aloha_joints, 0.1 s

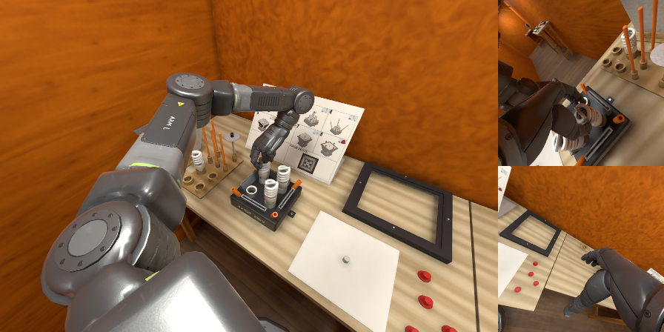R joints 101 59 -52 119 -96 109 -125, 393 -257 1212, 0 0 -100, 100 0 0, 96, tips 15 -12 123, 21 106 124, 4 106 125, -13 107 122, -28 104 102. L joints 99 48 -109 73 108 -114 -165, 432 386 949, 0 0 -100, 99 -16 0, 37, tips 15 -19 125, 24 -71 125, 5 -71 125, -10 -43 55, -22 -42 50. Torso joints 301. Base. Head 46 42. Camera 67 60 1396, 48 53 -69, 72 -69 -3
[1.735, 0.841, -1.910, 1.279, 1.890, -1.990, -2.874, 0.39, 0.015, -0.019, 0.125, 0.024, -0.071, 0.125, 0.005, -0.071, 0.125, -0.010, -0.043, 0.055, -0.022, -0.042, 0.050, 1.769, 1.025, -0.907, 2.077, -1.670, 1.898, -2.185, 1.00, 0.015, -0.012, 0.123, 0.021, 0.106, 0.124, 0.004, 0.106, 0.125, -0.013, 0.107, 0.122, -0.028, 0.104, 0.102, 0.301, 0.000, 0.000, 0.000, 0.810, 0.740]

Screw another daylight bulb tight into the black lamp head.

[1.736, 0.840, -1.911, 1.288, 1.878, -1.992, -2.892, 0.42, 0.015, -0.017, 0.125, 0.024, -0.074, 0.125, 0.005, -0.072, 0.125, -0.010, -0.042, 0.056, -0.022, -0.042, 0.051, 1.769, 1.025, -0.907, 2.078, -1.670, 1.898, -2.185, 1.00, 0.015, -0.012, 0.123, 0.021, 0.106, 0.124, 0.004, 0.106, 0.125, -0.013, 0.107, 0.122, -0.028, 0.104, 0.102, 0.300, 0.000, 0.000, 0.000, 0.810, 0.740]
